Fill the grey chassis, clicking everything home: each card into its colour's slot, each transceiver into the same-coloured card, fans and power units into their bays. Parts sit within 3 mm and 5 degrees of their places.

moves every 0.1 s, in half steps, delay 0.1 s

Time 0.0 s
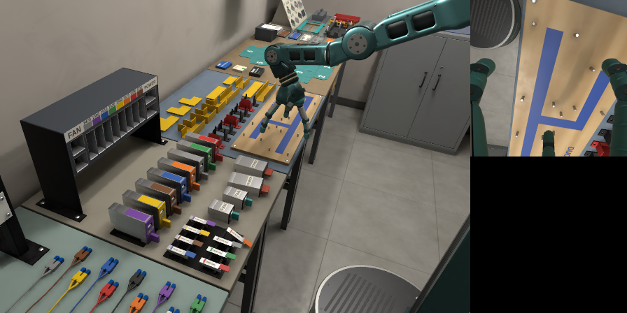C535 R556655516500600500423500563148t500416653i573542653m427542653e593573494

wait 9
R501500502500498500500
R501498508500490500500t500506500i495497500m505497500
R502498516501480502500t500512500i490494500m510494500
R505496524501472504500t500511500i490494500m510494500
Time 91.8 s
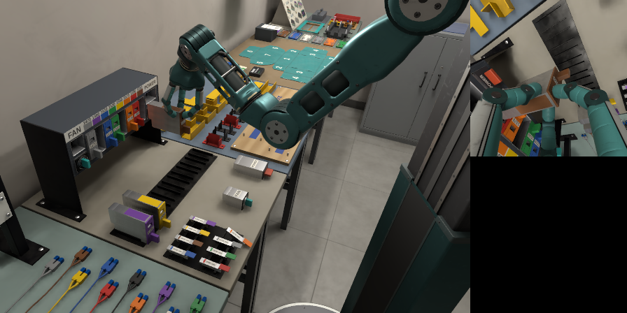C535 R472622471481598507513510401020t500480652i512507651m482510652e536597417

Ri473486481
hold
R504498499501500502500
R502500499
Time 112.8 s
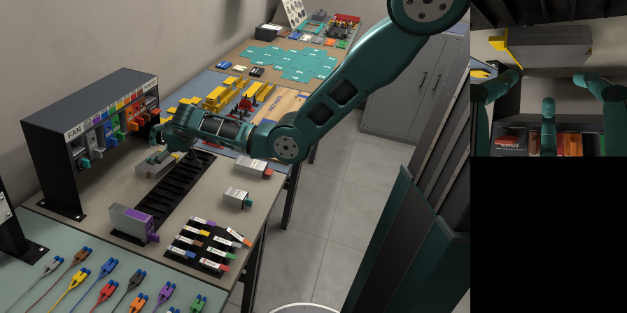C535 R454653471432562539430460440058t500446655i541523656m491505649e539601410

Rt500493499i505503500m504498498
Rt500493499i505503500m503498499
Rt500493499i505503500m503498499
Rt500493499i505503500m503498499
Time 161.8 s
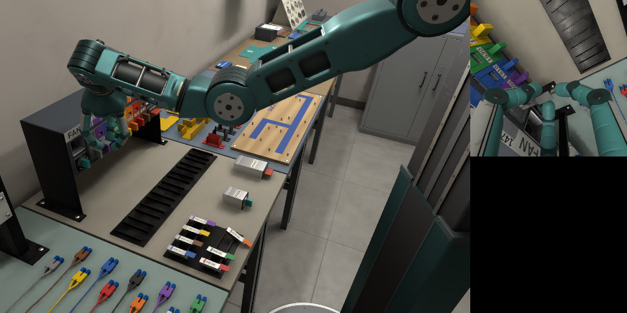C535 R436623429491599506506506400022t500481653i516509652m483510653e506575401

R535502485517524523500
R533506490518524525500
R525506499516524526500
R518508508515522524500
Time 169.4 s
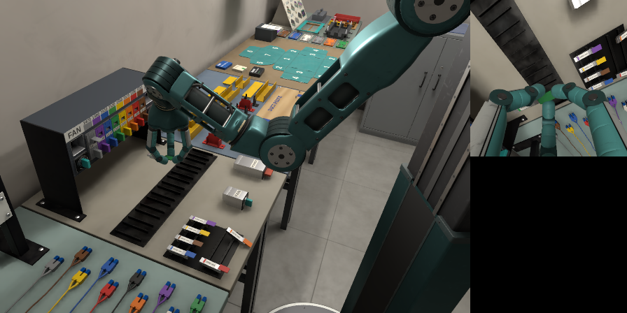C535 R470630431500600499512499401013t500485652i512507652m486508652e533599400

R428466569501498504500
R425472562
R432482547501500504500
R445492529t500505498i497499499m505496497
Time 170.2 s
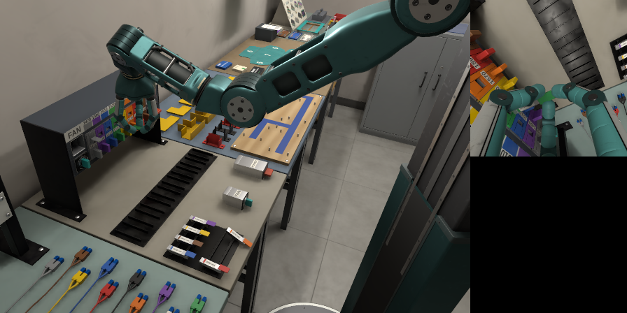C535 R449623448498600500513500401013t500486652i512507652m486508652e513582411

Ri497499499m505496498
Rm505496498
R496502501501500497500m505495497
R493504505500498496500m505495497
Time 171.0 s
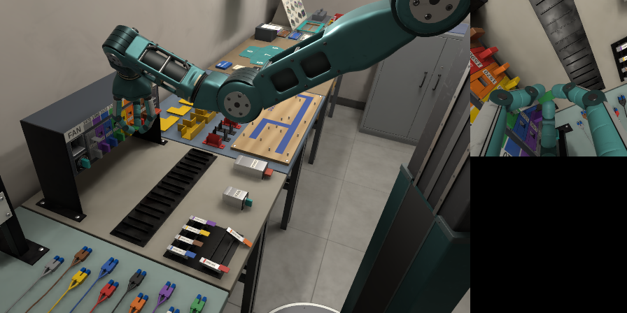C535 R447623449500600501514501401013t500486652i512507652m486508652e512579412

R494498502m505495497
Rm505495497
Ri498499499m505495497
Rm505495497
Rm505495497
Rm505495497
Rm505495497
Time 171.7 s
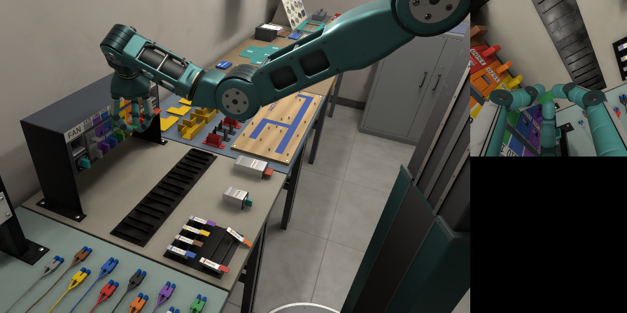C535 R446623449500600501514501401013t500486652i512507652m486508652e511578412

Rm505495497
R502498499m505495497
Rm505495497
Rm505495497
Rm505495497
Rm505495497
R497500499m505495497
R496498500500502500500m505495497
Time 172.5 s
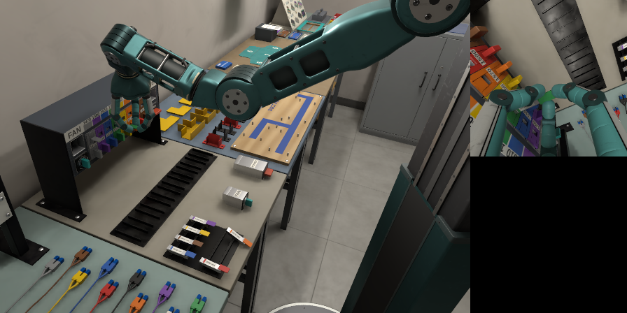C535 R447623449500600501514501401013t500486652i512507652m486508652e511578412

R492496503m505495497
R489498504m505495497
R485500506m505495497
R483502506m505495497
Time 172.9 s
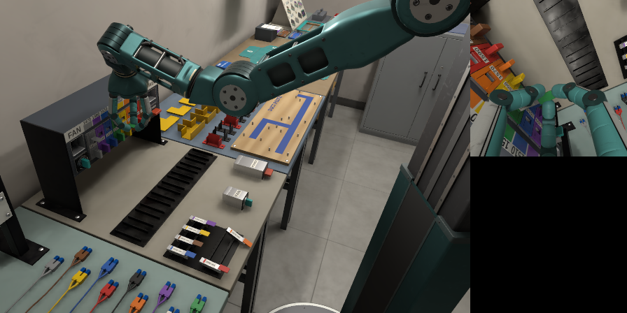C535 R445622450500600501513501401013t500486652i512507652m486508652e509576413

Rm505495497
Rm505495497
Rm504495497
Rm504495497
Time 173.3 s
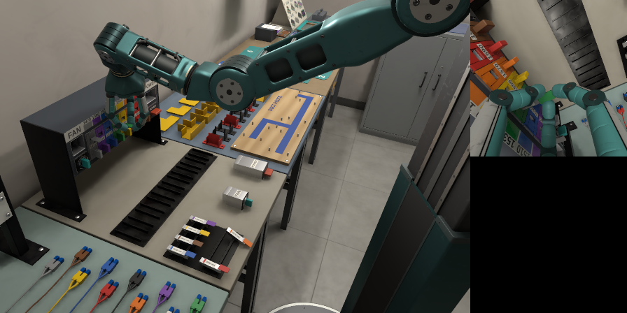C535 R443623451500600501513501401013t500486652i512507652m486508652e508574413

R498500501m504495497
Rm505495497
Rt500502499i499499500m502497499
Rt500499500i499500500m500500501
Ri501500500m499500500
Rt500499500i501501500m499501500
Rt500498499i502501499m498501499
Rt500498500i502501500
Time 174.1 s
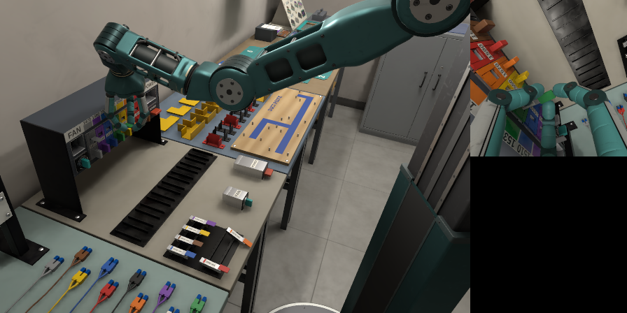C535 R443623451500600501513501401017t500483652i514508652m484509652e508574413

hold
Rt500498500i502501500
R506500498503502503500m500500501
R512500493506508511500t500499500
R521502488510514515500
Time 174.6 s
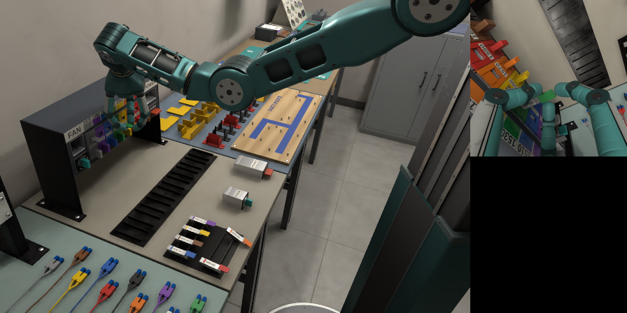C535 R443622451499600501513502401021t500481652i516509652m483510652e508575413

R529502485513520519500
R530504484515522522500
R530504484515522524500
R529504491515522524500
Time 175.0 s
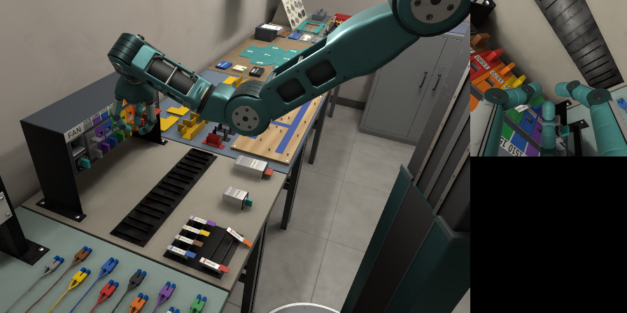C535 R448623448486598511499511401022t500481652i516509652m484509653e517586408

R522506502515524524500
R516510509515522522500
R512510510514520520500
R505508509510516515500
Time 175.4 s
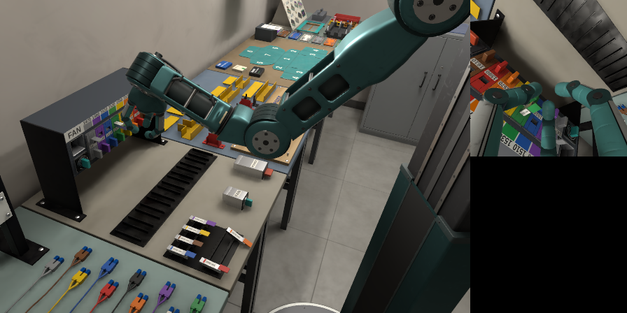C535 R452624448472593526480521404022t500481652i516509652m484509653e526594403

R495504508506510511500
R485502510
R476500509501502502500
R472500510
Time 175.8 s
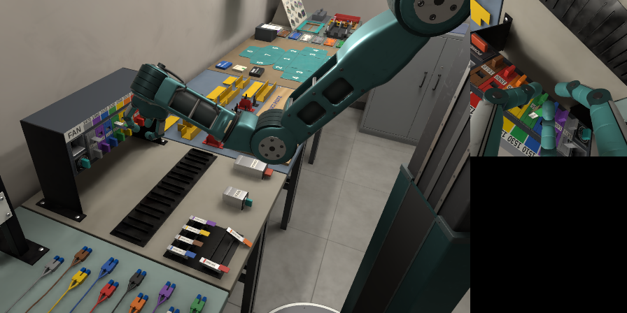C535 R452625450467588533471523407021t500481652i516509652m485509652e528596402

R467502510m496502501
R466502511m493504502
R464502511m489507505
R462502512m485508507
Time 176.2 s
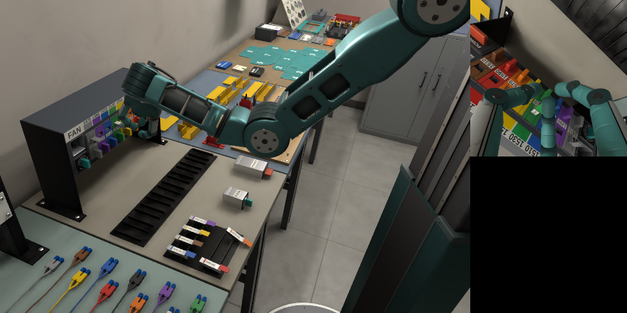C535 R447625451467588533470524407014t500481652i516509652m493504647e523592403

R463502509m484509507
R470502507m483510507
Rm478512510
Rm475514511
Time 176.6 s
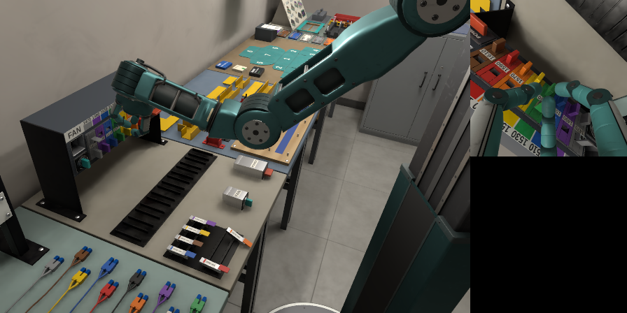C535 R442625452467589533470524407013t500481652i516509652m495503646e519589404

Rm473516511
Rm470517511
R494504502m468519512
R518504491m465520512
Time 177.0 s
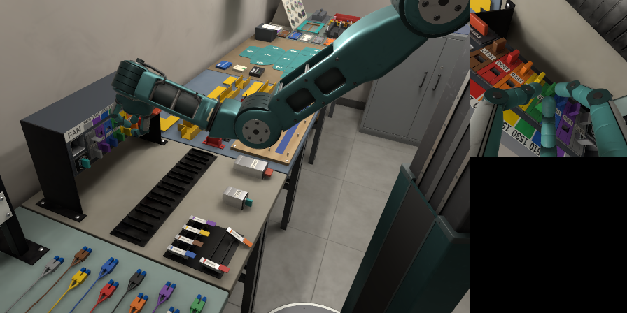C535 R443624452467588533470524407013t500481652i516509652m494503647e519589404

R545506477m465520510
R568510460499498498500m471517505
R582512444497496492500m492505500
R582518429493492488500m516491496
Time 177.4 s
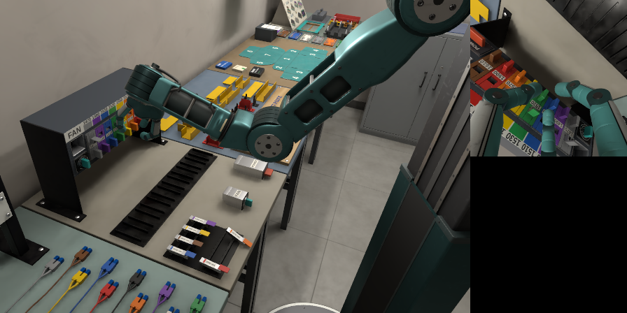C535 R451625448466588533471523407039t500481652i516509652m461522659e528596401

R573526422490488485500m522487495
R561532418489486483500m518490495
R554534416489484483500
R553536414489484481500m504498499
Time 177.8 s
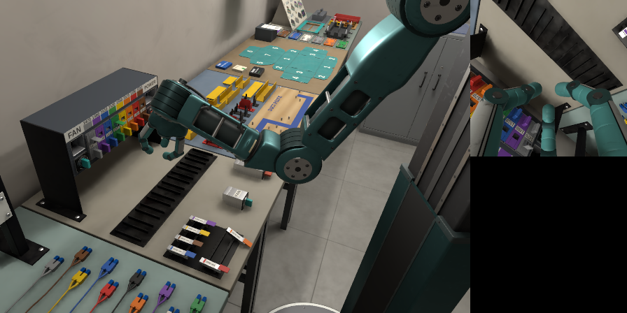C535 R467630432473593525480520404025t500481653i516509652m479512654e540603395

R556534415487484481500
R556532415487486481500
R556532415487486483500
R555534413489484483500
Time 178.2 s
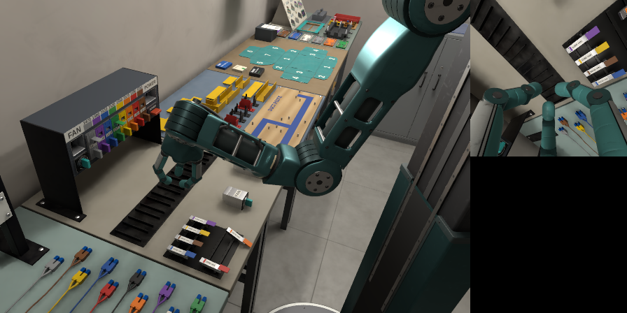C535 R478638414483597515493514401023t500481653i516509652m483510653e549606391

R554536416489484481500
R554534416489484481500
R552534417488484485500
R555534418485480488500
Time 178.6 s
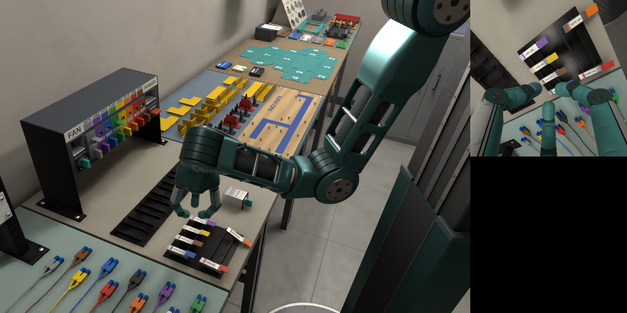C535 R490645395494600506506506400022t500481653i516509652m483510653e556608388

R548528427486480492500
R540522442487482494500
R525516463490488495500
R509508484
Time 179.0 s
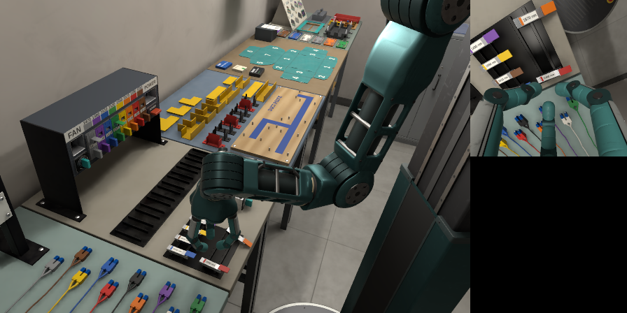C535 R501651380500600497519497402022t500481653i516509652m483510653e563609388

hold
hold
hold
R524524495502504499500
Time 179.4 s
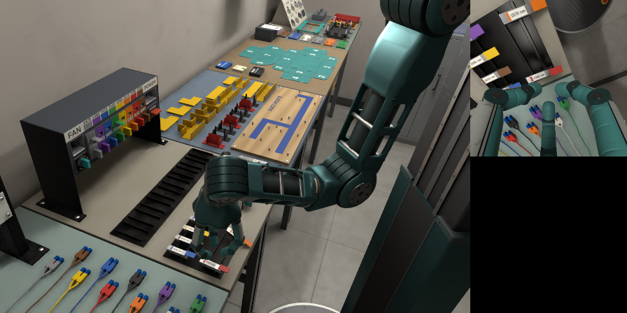C535 R502652377501600495522494403022t500481653i516509652m483510653e564610388

R543548490505506496500
R536554493504506494500
R512546498502506495500
R500538500
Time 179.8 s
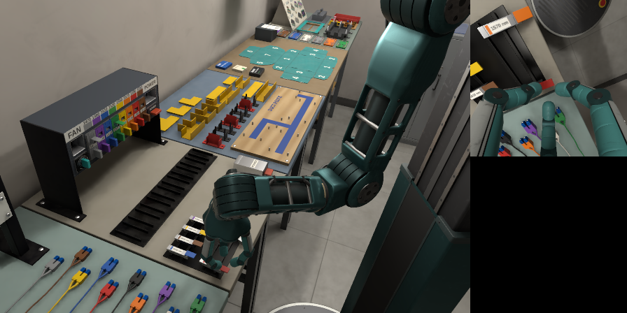C535 R508660376504600497518496402022t500481653i516509652m483510653e568610389

R497532499502500499500
R500520500
hold
hold
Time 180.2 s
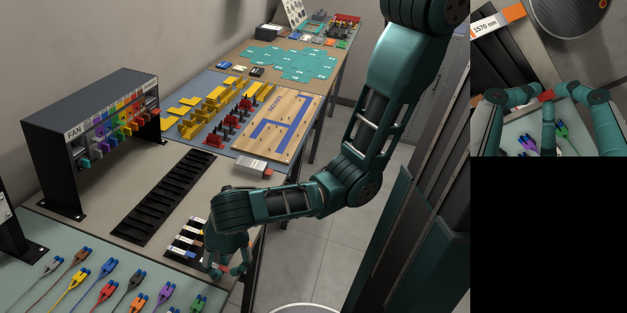C535 R508666376505600498517497401022t500481653i516509652m483510653e567610389

hold
Rt500503500i498499500m503498500
Rt500505500i496498500m505497500
Rt500505500
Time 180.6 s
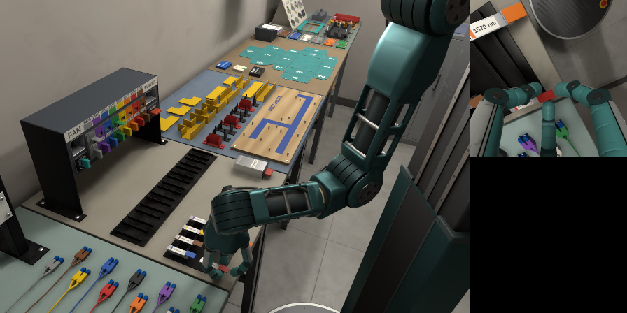C535 R508666376505600498517497401021t500481653i516509652m483510653e567610389

Rt500505500i496498500m505497500
Rt500501499i499500500m502499499
Rt500504498i496498498m506496497
R500496500t500505497i495497497m508496495
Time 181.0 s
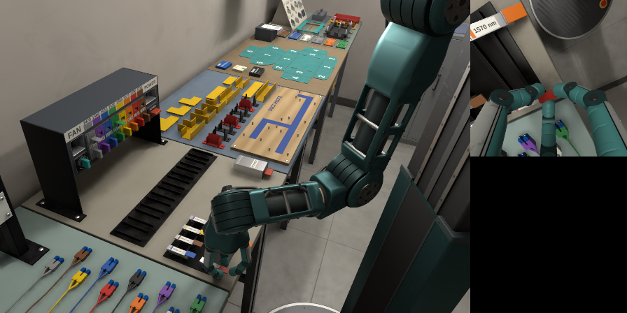C535 R508666376505600498517497401015t500485653i513508653m486508654e567610389

R498474501m507496496
R498450505499498503500
R488434524498496505500
R479430546498496505500
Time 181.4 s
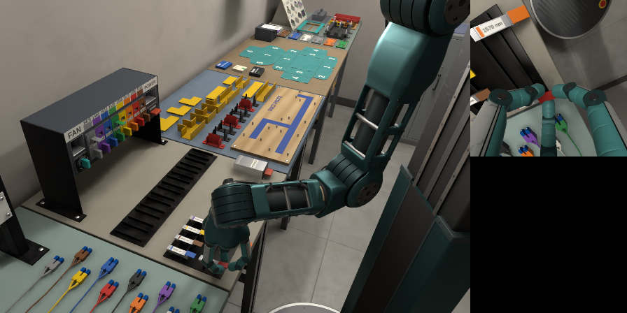C535 R508661376504600498518497402013t500485652i512507652m487508653e568610389

R468442569501500502500
R460458583503506497500
R457468591
R455470591504502500500
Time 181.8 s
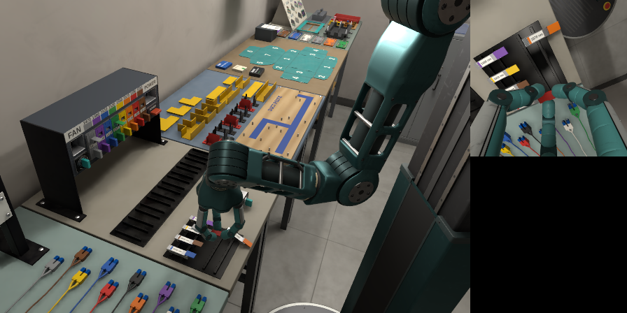C535 R502649390503600497517497402013t500485652i512507652m487508653e564610389

R457470591
R457468591
R457468591501500504500
R457468591
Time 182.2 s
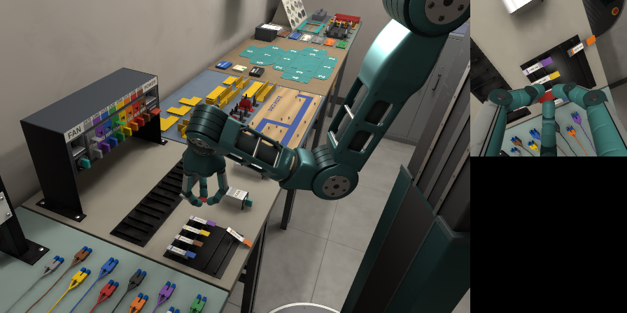C535 R493642409503600498517498401013t500485652i512507652m487508653e555608392

R456468589
R456468589503502503500
R458468588
R459468590
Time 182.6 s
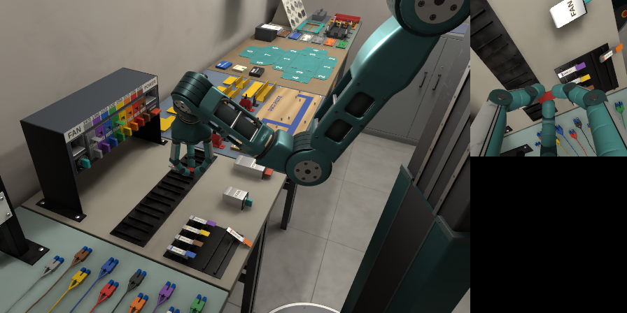C535 R484636428501600499516499401013t500485652i512507652m487508653e545605399

R457468591503500503500
R457468591i497498499m506495497
R459468590m506495497
R456468589501500504500m506495497
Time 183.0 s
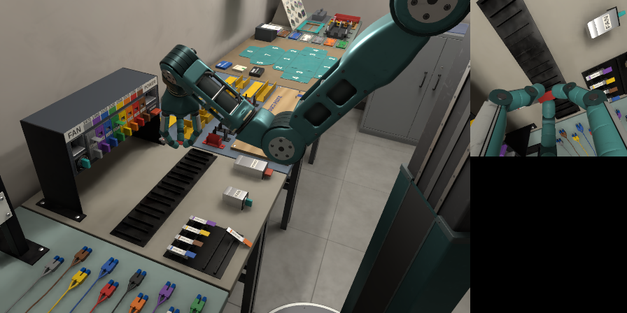C535 R475629447500600500516500401013t500485652i512507652m487508653e534598408

R450472583m506495497
R443478570m506495497
R444486551m506495497
R450494531m506495497
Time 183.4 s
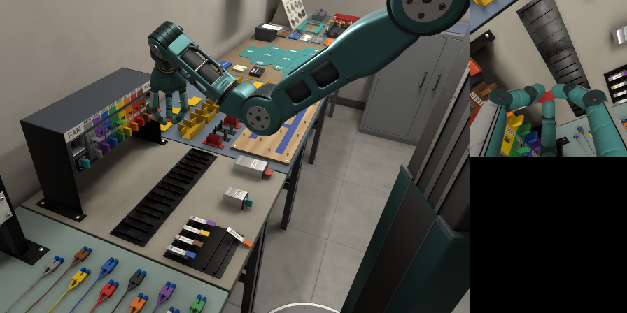C535 R465623465499600500516500401013t500485652i512507652m487508653e523588419

R471498513m506495497
Rm506495497
Rm506495497
Ri498498499m506495497
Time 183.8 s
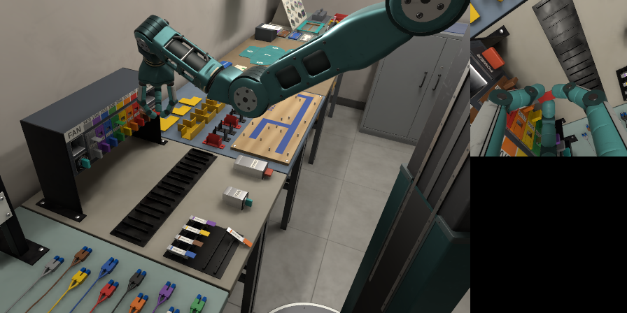C535 R458623469499600501516501401013t500485652i512507652m487508653e518582422

R500500500m506494497
R494502502500494500500m506494497
R491502503500488500500m506494496
R489502504500490500500m506494496
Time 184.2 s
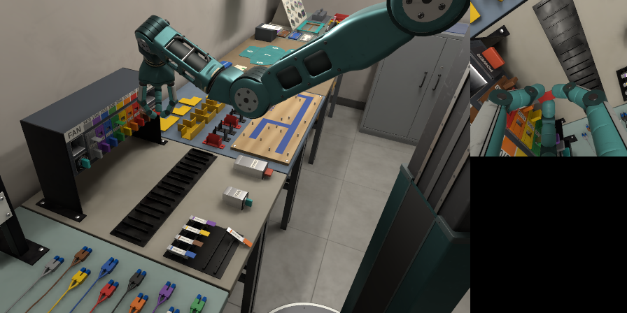C535 R458623469498600501517501402013t500485652i512507652m487508653e518582422

R491500505m506494496
R493498505m506494497
R494498502m505494497
Rm505494497
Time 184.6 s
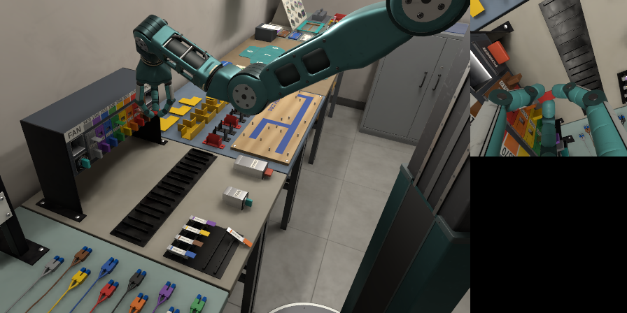C535 R456623470498600501522501402013t500485652i512507652m487508653e517580423

Rm506494497
R500498500m506494497
Rm506494496
Rm506494496
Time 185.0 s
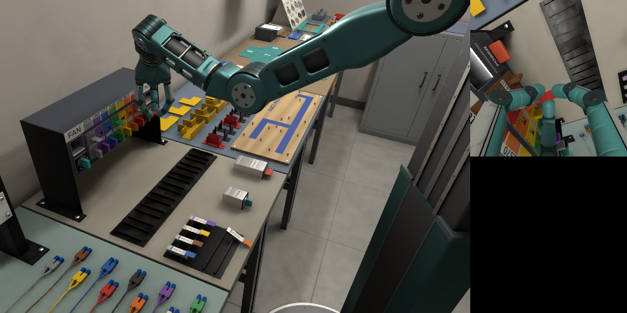C535 R455623470498600501522501402013t500485652i512507652m487508653e517580423

R498498501i498498499m506494496
R496496501m505494497
R492496503i498498499m505494497
R489498504i498498499m505494497
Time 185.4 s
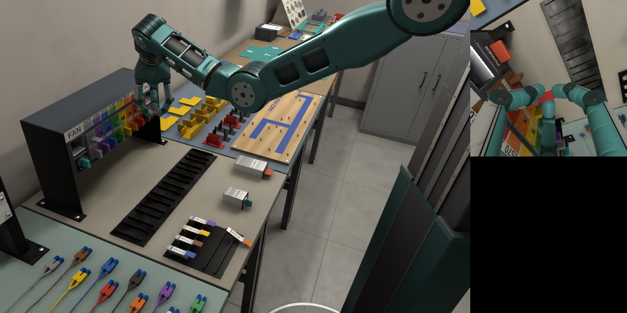C535 R455622470498600501522501402013t500485652i512507652m487508653e516580423

R487500505i498498499m505494496
R485502506i498498499m505494496
R489500504i498498499m505494497
Ri498498499m505494497
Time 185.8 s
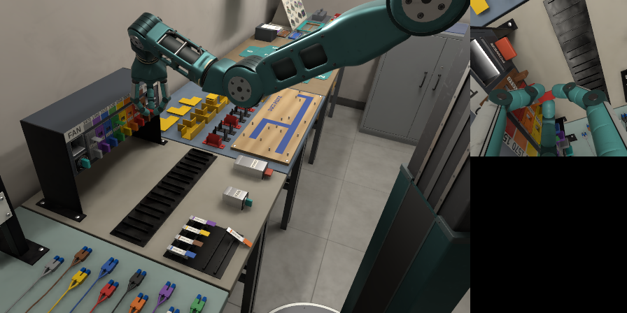C535 R452622472499600501522501402013t500485652i512507652m487508652e514577424

Rm505494497
Rm505494497
Rm505494497
Rm505494497
R498502501m505494497
Rm505494497
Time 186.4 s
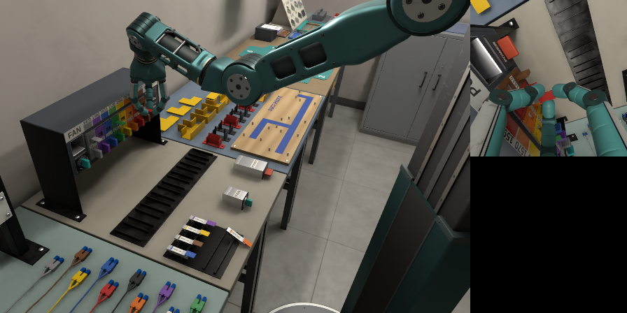C535 R452622472498600501522501402013t500485652i512507652m487508653e514576424

Rm505494497
Rm505494497
Ri498498498m505494497
Ri498498498m505494497
R498500501t500502499i499499499m503497498
Rt500499500i500500501m501500500
Ri501500501m499501500
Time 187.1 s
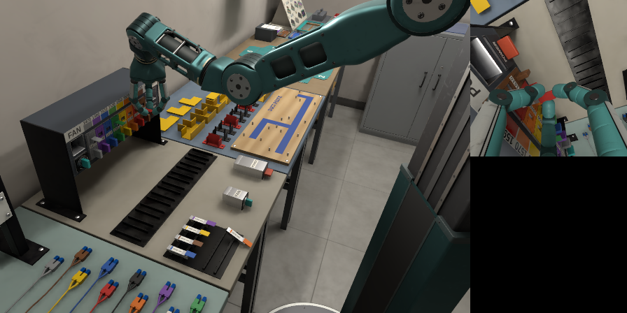C535 R452622472498600501522501402014t500485652i513507652m487508653e514576424

Rt500499500i501501500m498501500
Rt500498500i502501500m498501500
Rt500497500m498501500
hold
Rt500499500i501501500
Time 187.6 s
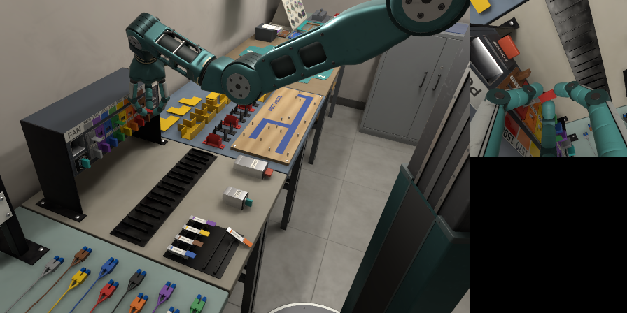C535 R451622472498600501522501402020t500482653i515509653m484509653e514576424

R505500496501504504500
R512500493503510509500
R519502489507516514500
R525502487511522519500
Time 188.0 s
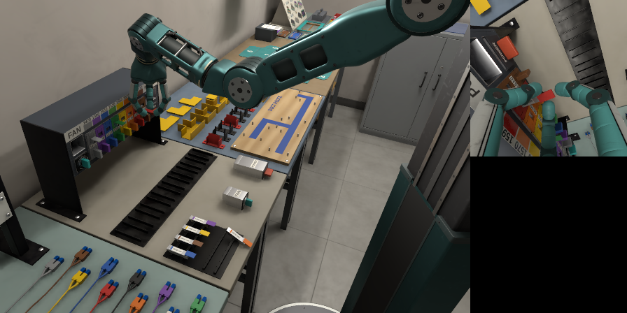C535 R452622471495600502518503402022t500481653i516509653m483510653e516579423

R530504483515526522500
R530504483515526522500
R526504488513526523500
R522506501513526523500
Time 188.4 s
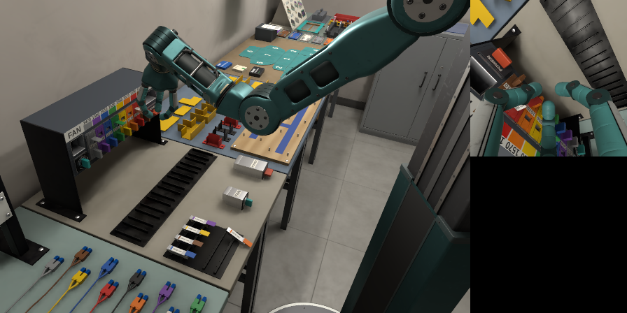C535 R457623468481597514500514401022t500481653i516509653m483510653e525590416

R515510507512526521500
R512510510514524520500
R508508510511520517500
R501504508507514512500
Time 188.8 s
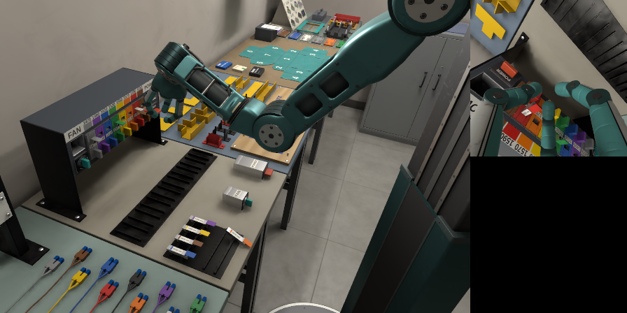C535 R461624470470591527479522405022t500481653i516509653m483510653e532596411

R488502509505508507500
R477502508
R471500509500502500500
R469500509
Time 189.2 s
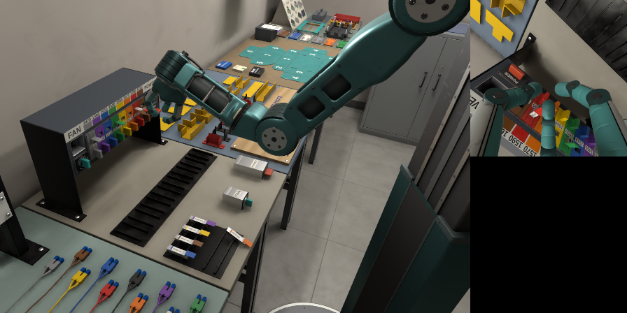C535 R459625472466588533471524407020t500481653i516509653m485508652e532596411

R466500511m494503502
R464500511m490506504
R462502512m487508506
R461504510m485509507
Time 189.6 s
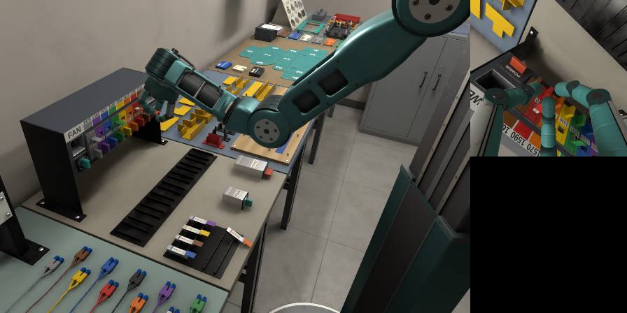C535 R454624473467588533470524407015t500481653i516509653m493504648e527593413

R469502507m484509507
R479502506m479512509
Rm476514510
Rm473515511
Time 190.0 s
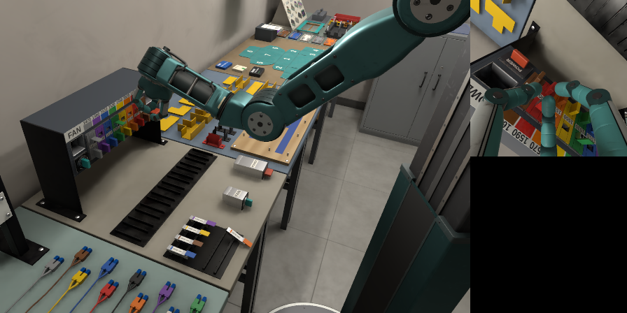C535 R451624473467588533470524408013t500481653i516509653m495503646e524590413

Rm471517511
R496504501m468518511
R521506492m466520511
R547508476m466520509
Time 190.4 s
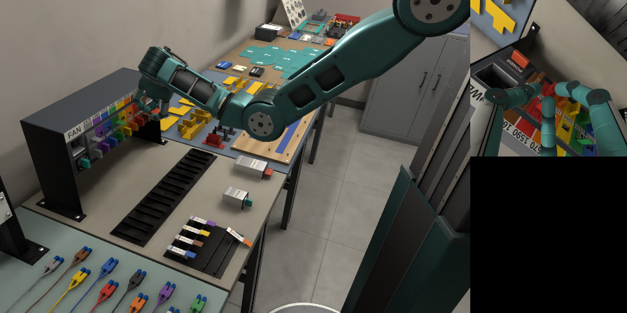C535 R452624473467588533470524408015t500481653i516509653m492505648e524591413

R570510459499498498500m472516506
R584514443498496494500m492505501
R583520431495492491500m516491497
R576528423491490488500m522488495
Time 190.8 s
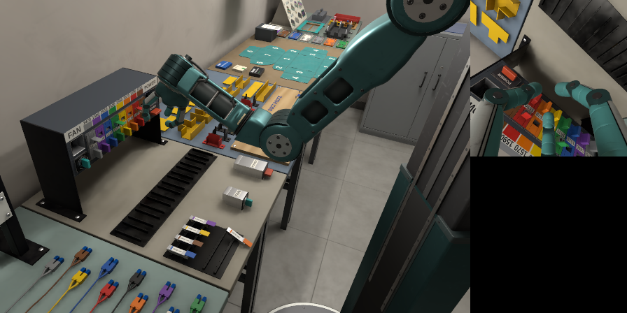C535 R464626466467589532472523407040t500481653i516509653m460523658e537600407

R566534420490488485500m517490496
R558538421487488483500m509495497
R555540418487488483500
R559538416490488485500
